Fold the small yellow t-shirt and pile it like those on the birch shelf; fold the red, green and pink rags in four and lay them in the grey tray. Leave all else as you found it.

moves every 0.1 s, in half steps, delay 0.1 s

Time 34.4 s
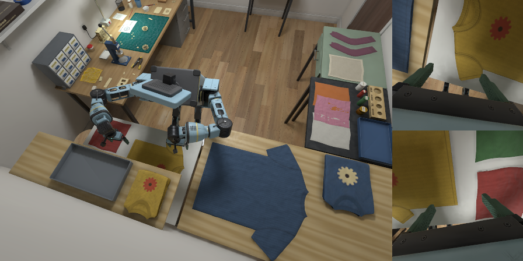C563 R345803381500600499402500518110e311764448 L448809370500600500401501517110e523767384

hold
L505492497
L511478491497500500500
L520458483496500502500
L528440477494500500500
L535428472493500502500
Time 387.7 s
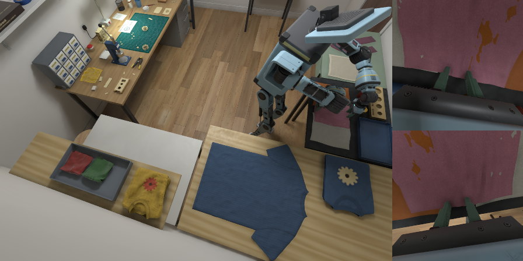C563 R714843461503600499471500404034e681744406 L768843445497600501529500596037e766765518

R500510500 L500510500
R500506500e503498505 L500508500
hold
R500504500
hold
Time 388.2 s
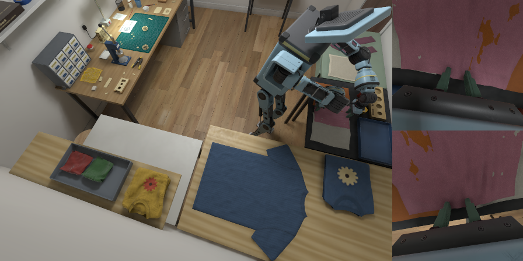C563 R714844461503600499471500404034e682744407 L768844445497600501529500596031e766766518

hold
L500506500
hold
hold
R500504500500500500494 L500506500500500500495
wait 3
R500504500501500501494 L500506500499500501493
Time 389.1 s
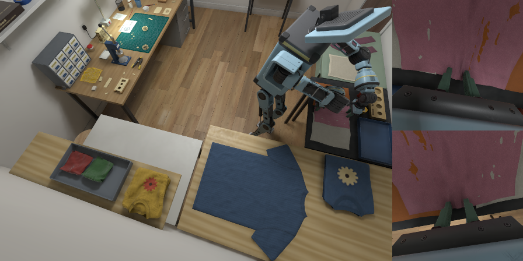C563 R714844461503600498471499404029e682744407 L768844445497600501529500596027e766766518

hold
R500504500500500500497
hold
R500504500501500499495 L499506499500502500494
hold
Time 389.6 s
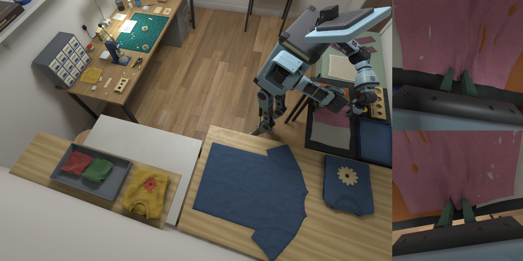C563 R714844461503600498471499404017e682744408 L769844445497600501529500596017e766766518

hold
hold
R500504500500500500493 L500506500499500501494
hold
hold
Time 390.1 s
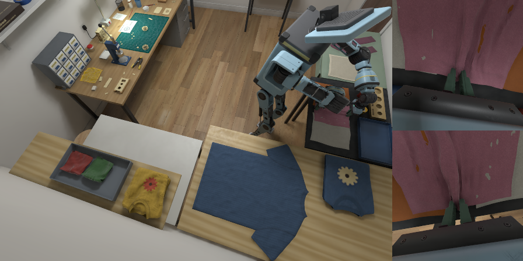C563 R714844461504600499471500404010e682744407 L768844445497600501530500596011e766766518

hold
R500504500500500500495 L501508501501500501495
R500504500500500500495 L501508501501500501495
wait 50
R500498500 L501500501
R500488500 L501490501501498499500
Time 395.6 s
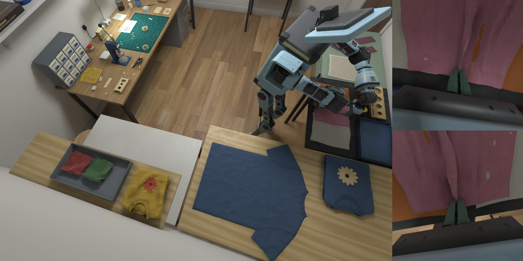C563 R714844461504600498471499404003e682744407 L768844445496600501530500596003e766766518

R500476500 L501476501
R500466500500498500500 L500464500500498500500e512478505
R499460501 L500460500e514476505
R499458501501498501500 L500458500e512478505
R500456500 L500458500
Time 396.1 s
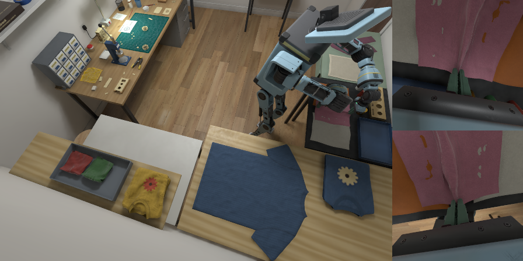C563 R714836461504600499472500404003e682740406 L769836445497600501528500596003e768762519

R500454500 L501454499
R499456501 L499458501
R500456500e498466496 L499456501500498500500
R500454500499498501500 L500454500
R499454499 L500454500499498501500
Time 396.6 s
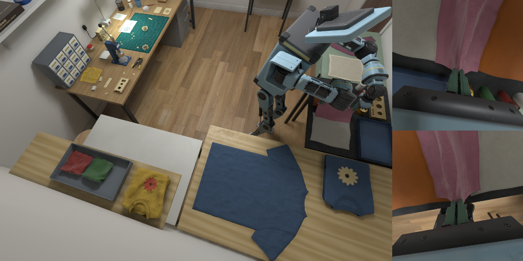C563 R714822461503600498473499404003e681729403 L768822445497600501527500596003e771756521

R497454497499498501500 L500454503499498501500
R498454496 L500454503499496501500
R498454496500496500500 L499456501
R495458493497494500500 L499458501497496500500
R493458486493490502500e494460498 L496458499494490500500
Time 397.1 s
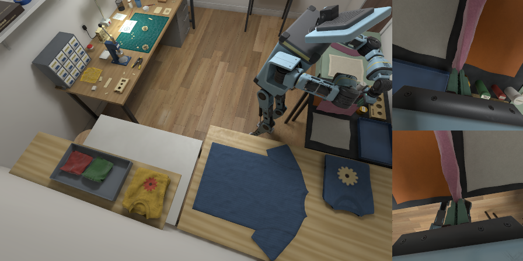C563 R713810459503600497476498403003e678721401 L768810446496600499524502597003e774751523

R489460479489486501500 L491460498490484502500
R482460469487484499500 L487460494489482504500e508484518
R476460458486482501500 L481460491486482504500
R471462451487482502500 L475462489486482504500
R470468449487484502500 L474468490489482504500
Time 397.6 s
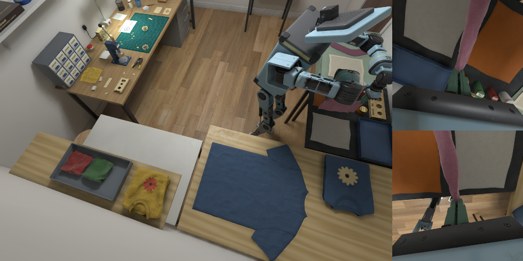C563 R709800452504599487489488401003e675711399 L765800444495599488510512599003e775748527

R473472446486484501500 L475470489489482504500
R473476446487482499500 L475474489487482502500
R473478446487482499500e463466481 L474480487486480501500
R474480448486482498500 L474482487487480499500
R476482449486482498500 L472482486487480499500
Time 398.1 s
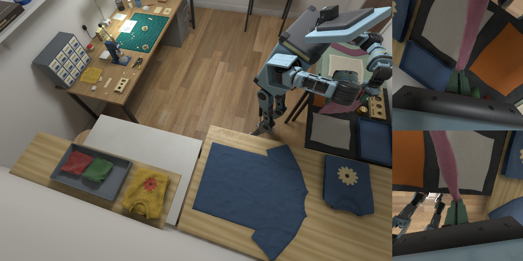C563 R701792436508597475507475403003e663701392 L757792441498597474491525596003e776748529

R475484446487480499500 L469482484487480499500
R475486443487480499500 L468486482487480499500
R474488442486482498500 L466488481489480498500
R475490446489484498500 L466492481489482498500
R479492455490486499500e459482486 L469494484489484498500
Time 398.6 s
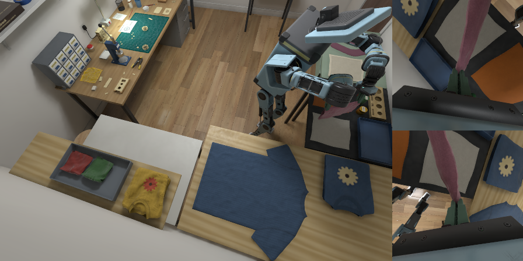C563 R695789423514593466521464409003e654697387 L750788436505593464475536590003e775749527

R485498466493488499500 L478496489493488499500
R491498476493492499500 L487498494496492499500
R495500488 L494500498
L499500499
R500500500
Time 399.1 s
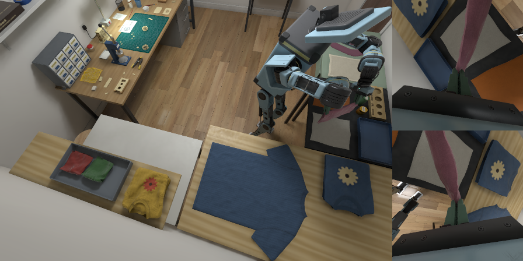C563 R692788416517591463528459413003e646695384 L745788434509591460468541586003e774750524

hold
hold
hold
hold
hold
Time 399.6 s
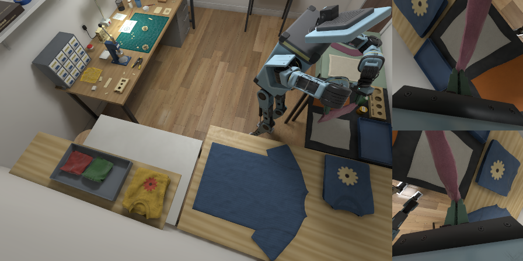C563 R692788416517591463528459413003e646695384 L745788434509591460469540586003e774750524

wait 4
B499499500
B498498498
B497495496
B495493495
B493491494
B491488492
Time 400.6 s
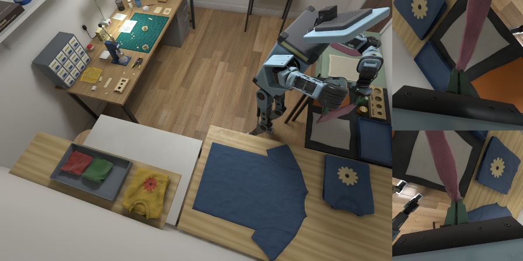C563 R688788415517591463527459413003e643695383 L742788432508591460470540586003e772750522

B490486489
B488484488
B486482487
B485480485
B484478483
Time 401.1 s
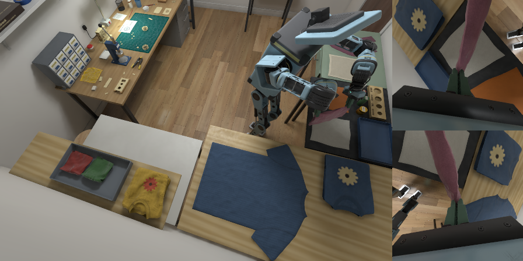C563 R674788411515591462523459412003e629695382 L728788426507591460473540588003e763750516

B482475482
B480474481
B479472480
B478471478
B476469477
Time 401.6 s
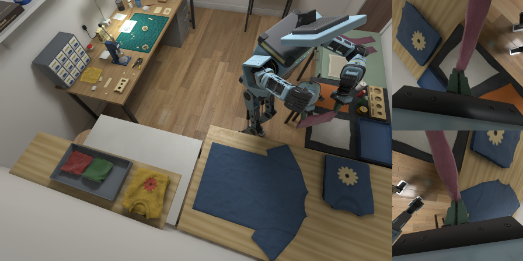C563 R650788406512591461516459410003e604695381 L706788418504591459480540589003e747750505

B475468476
B474466476
B474465475
B473464473
B472464472
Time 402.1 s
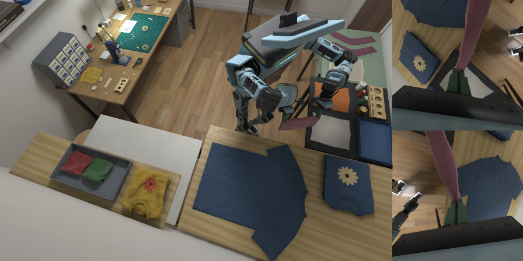C563 R616788403508591460507459409003e564695382 L672788408500591459489540591003e720750489

B471463472
B471462472
B470461471
B470460471
B469460471
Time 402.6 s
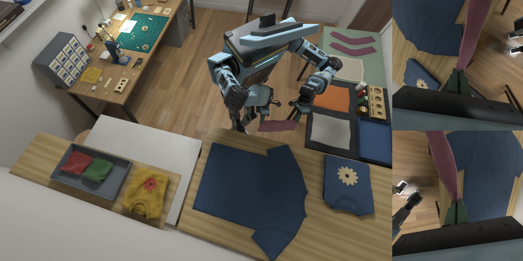C563 R583788403504591459498459409003e534695387 L640788403496591460498540591003e698750480

B469460471
B469461470
B470461470
B470461471
B470460471
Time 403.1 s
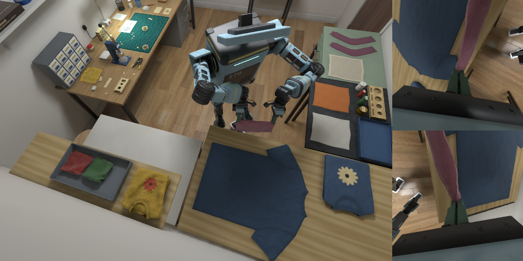C563 R542788407499591459487459410003e487695398 L598788401491591460509540591003e663750469

B470461471
B471462472
B471463473
B472464473
B473465473
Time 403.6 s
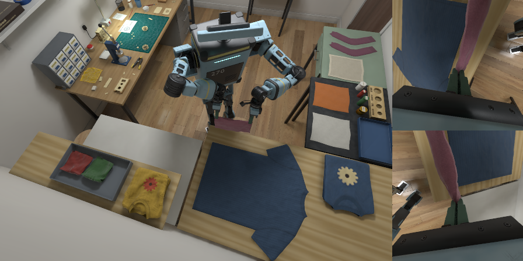C563 R510788415496591459478459411003e458695409 L565788402487591461518540590003e639750465

B474466475
B475467476
B476468477
B477470477
B478471479
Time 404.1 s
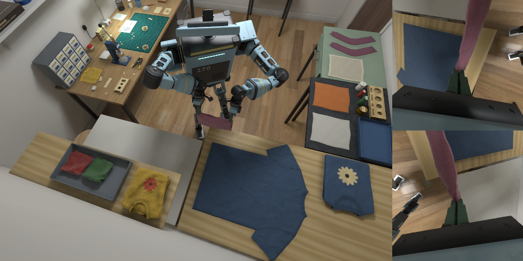C563 R478788425491591460470459414003e422695427 L531788408483591463527540587003e608750462

B480473480
B481475481
B483477483
B484479485
B485480486
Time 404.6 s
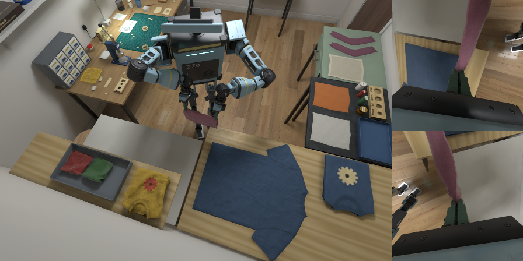C563 R458788433489591460464459416003e405695438 L511788412481591464532540586003e593750462

B487482487
B489485489
B491487490
B492489492
B494492494
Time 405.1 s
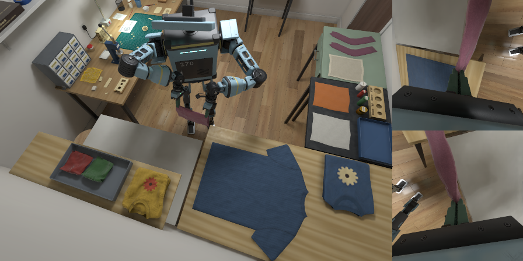C563 R445788440487591461461459418003e391695447 L496788417479591465536540584003e580750462

B495494496
B497496497
hold
B505498495
B514493487
